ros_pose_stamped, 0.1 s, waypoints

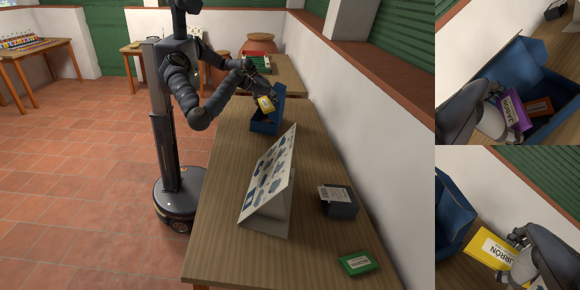R 513 -145 276, 32 11 -94, 91 25 33, 53, tips 15 11 125, 21 79 126, 4 79 125, -13 79 121, -27 76 109. L 511 171 179, 13 -5 -99, -90 40 -14, 81, tips 15 1 125, 21 -95 126, 4 -96 125, -13 -95 122, -28 -93 108. Base. Camera 438 -1268 780, -12 81 -57, 99 15 0
right_pose: {position: {x: 0.5128, y: -0.1453, z: 0.2757}, orientation: {x: 0.594, y: 0.786, z: 0.140, w: 0.095}}
right_gripper: {position: 0.0526}
right_thumb: {thumb_x: 0.0148, thumb_y: 0.0113, thumb_z: 0.1246}
right_index: {index_x: 0.0214, index_y: 0.0788, index_z: 0.1257}
right_middle: {middle_x: 0.0040, middle_y: 0.0791, middle_z: 0.1251}
right_ring: {ring_x: -0.0128, ring_y: 0.0792, ring_z: 0.1214}
right_little: {little_x: -0.0272, little_y: 0.0764, little_z: 0.1095}
left_pose: {position: {x: 0.5109, y: 0.1715, z: 0.1791}, orientation: {x: -0.543, y: 0.837, z: -0.057, w: 0.038}}
left_gripper: {position: 0.0810}
left_thumb: {thumb_x: 0.0152, thumb_y: 0.0005, thumb_z: 0.1250}
left_index: {index_x: 0.0209, index_y: -0.0953, index_z: 0.1257}
left_middle: {middle_x: 0.0037, middle_y: -0.0956, middle_z: 0.1253}
left_ring: {ring_x: -0.0130, ring_y: -0.0951, ring_z: 0.1216}
left_little: {little_x: -0.0278, little_y: -0.0933, little_z: 0.1077}
base: {forward: 0.0000, left: 0.0000, turn_left: 0.000}

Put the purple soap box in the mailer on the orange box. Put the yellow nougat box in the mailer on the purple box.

right_pose: {position: {x: 0.5171, y: -0.1119, z: 0.2559}, orientation: {x: 0.612, y: 0.777, z: 0.124, w: 0.083}}
right_gripper: {position: 0.0388}
right_thumb: {thumb_x: 0.0150, thumb_y: 0.0252, thumb_z: 0.1230}
right_index: {index_x: 0.0212, index_y: 0.0727, index_z: 0.1244}
right_middle: {middle_x: 0.0042, middle_y: 0.0755, middle_z: 0.1248}
right_ring: {ring_x: -0.0126, ring_y: 0.0777, ring_z: 0.1213}
right_little: {little_x: -0.0273, little_y: 0.0770, little_z: 0.1095}
left_pose: {position: {x: 0.5272, y: 0.1441, z: 0.1392}, orientation: {x: -0.543, y: 0.837, z: -0.052, w: 0.034}}
left_gripper: {position: 0.0667}
left_thumb: {thumb_x: 0.0156, thumb_y: -0.0113, thumb_z: 0.1259}
left_index: {index_x: 0.0211, index_y: -0.0891, index_z: 0.1268}
left_middle: {middle_x: 0.0041, middle_y: -0.0933, middle_z: 0.1254}
left_ring: {ring_x: -0.0121, ring_y: -0.0916, ring_z: 0.1220}
left_little: {little_x: -0.0273, little_y: -0.0940, little_z: 0.1081}
